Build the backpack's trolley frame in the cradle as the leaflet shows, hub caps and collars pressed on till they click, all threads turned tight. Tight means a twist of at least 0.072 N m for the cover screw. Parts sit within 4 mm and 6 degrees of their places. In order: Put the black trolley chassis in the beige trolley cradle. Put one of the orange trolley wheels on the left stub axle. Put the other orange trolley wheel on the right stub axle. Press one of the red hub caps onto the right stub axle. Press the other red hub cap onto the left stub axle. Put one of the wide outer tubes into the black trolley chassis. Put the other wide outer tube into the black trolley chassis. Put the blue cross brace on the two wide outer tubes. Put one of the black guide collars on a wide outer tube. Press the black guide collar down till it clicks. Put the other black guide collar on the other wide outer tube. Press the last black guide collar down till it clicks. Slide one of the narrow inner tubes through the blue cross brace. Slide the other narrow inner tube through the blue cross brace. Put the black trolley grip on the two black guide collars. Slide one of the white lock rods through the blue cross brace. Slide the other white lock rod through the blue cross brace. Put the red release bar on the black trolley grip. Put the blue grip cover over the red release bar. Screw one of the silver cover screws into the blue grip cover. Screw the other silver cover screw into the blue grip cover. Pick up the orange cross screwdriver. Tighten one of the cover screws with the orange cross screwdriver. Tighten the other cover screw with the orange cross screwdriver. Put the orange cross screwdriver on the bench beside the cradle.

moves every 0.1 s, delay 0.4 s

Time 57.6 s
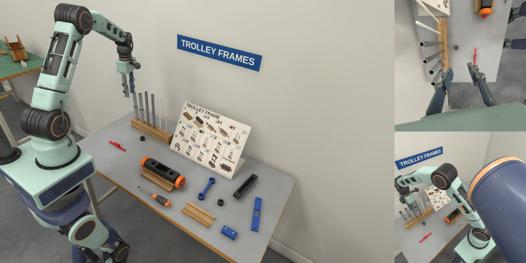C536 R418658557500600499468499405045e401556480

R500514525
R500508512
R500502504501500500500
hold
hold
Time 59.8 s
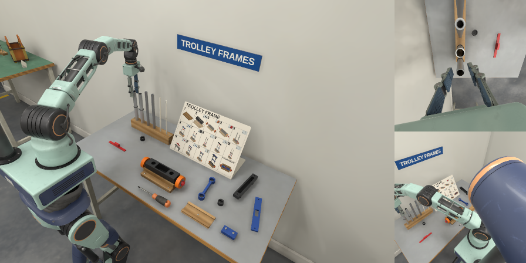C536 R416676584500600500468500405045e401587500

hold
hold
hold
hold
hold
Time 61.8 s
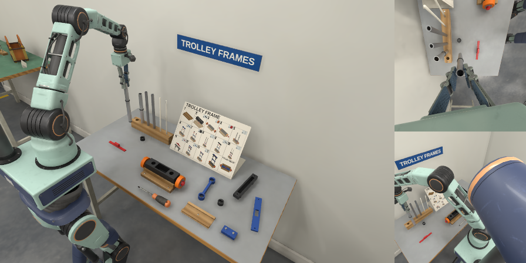C536 R413651553500600502468502405021e397548471

R532503443
R533503443
R534503443
R535502446
R536503447
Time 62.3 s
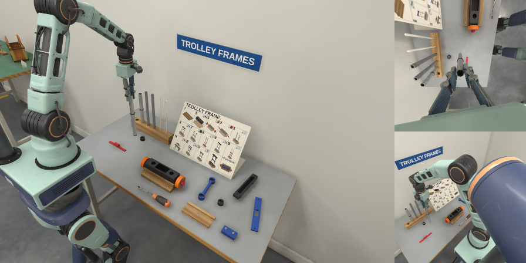C536 R429652521500600501468501405021e399536451

R537504448
R533507454
R525511467
R514512481
R506507493
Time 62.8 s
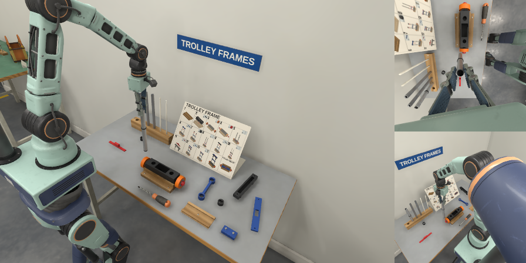C536 R452654489499600501468500405021e401533439

hold
hold
hold
hold
R499503500
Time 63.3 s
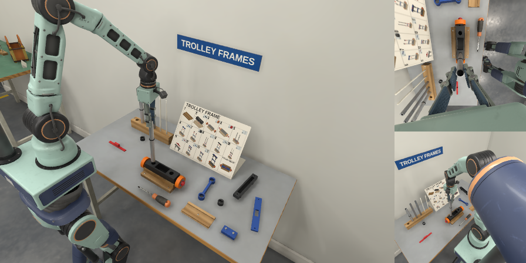C536 R458658482500600500468500405021e405533438

R499506500
R500508501
R500509500
R499506500
hold
R500500500
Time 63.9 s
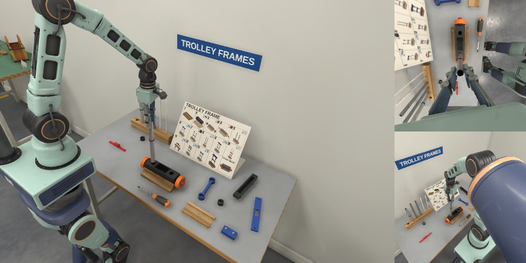C536 R458660482500600500468500405021e406534439

hold
R500501500
R500507500
R500513500
R500515500
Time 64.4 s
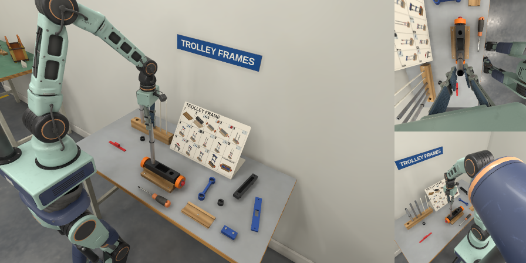C536 R458662482500600500468500405021e406534440

R500515500
R500512500
R500508500
R500504500
hold
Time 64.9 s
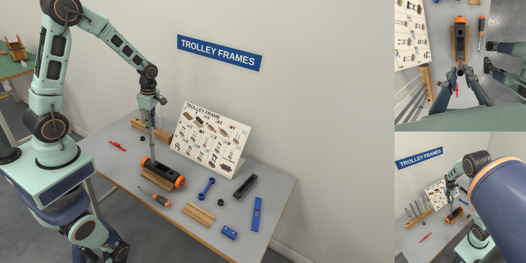C536 R458668482500600500468500405021e409536443

hold
R500501500500500500515
hold
hold
hold
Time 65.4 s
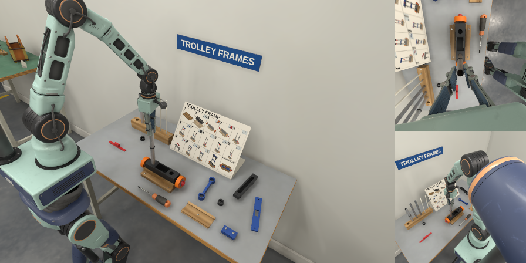C536 R458670482500600500468500405021e410536444

hold
hold
hold
hold
hold
